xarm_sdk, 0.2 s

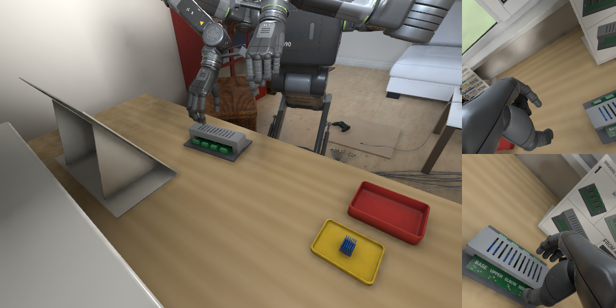R 503 -182 99, -1 0 -100, 99 -13 -1, 64, tips 15 8 125, 21 87 125, 4 86 125, -12 87 122, -27 88 109. L 539 -6 219, 0 0 -100, -100 0 0, 27, tips 15 -17 124, 16 -73 125, 6 -44 74, -10 -40 66, -22 -39 60. Camera 1060 177 430, -70 -38 -60, -41 91 -8
right.set_servo_cartesian([503.5, -182.1, 99.0, -179.5, 0.2, 82.7])
right.set_gripper_position(563)
right.move_thumb(15.1, 8.0, 124.7)
right.move_index(21.0, 87.0, 125.5)
right.move_middle(4.1, 86.2, 125.4)
right.move_ring(-12.4, 86.8, 121.7)
right.move_little(-27.1, 88.0, 109.4)
left.set_servo_cartesian([539.0, -5.5, 218.8, 179.9, 0.1, -89.9])
left.set_gripper_position(239)
left.move_thumb(15.4, -16.6, 124.4)
left.move_index(15.8, -73.5, 125.0)
left.move_middle(6.2, -43.8, 74.0)
left.move_ring(-10.1, -39.9, 65.7)
left.move_little(-21.7, -39.0, 59.8)

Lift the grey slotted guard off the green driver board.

right.set_servo_cartesian([522.5, -160.0, 83.5, -179.9, 0.1, 82.5])
right.set_gripper_position(484)
right.move_thumb(15.2, 8.0, 123.7)
right.move_index(21.0, 85.0, 125.5)
right.move_middle(4.1, 85.2, 125.3)
right.move_ring(-12.5, 86.5, 121.7)
right.move_little(-27.0, 87.8, 109.5)
left.set_servo_cartesian([538.9, -4.9, 218.6, 180.0, 0.1, -89.9])
left.set_gripper_position(212)
left.move_thumb(15.4, -19.6, 124.3)
left.move_index(15.8, -71.5, 125.0)
left.move_middle(6.2, -42.8, 74.2)
left.move_ring(-10.2, -40.8, 65.9)
left.move_little(-20.8, -39.0, 59.1)
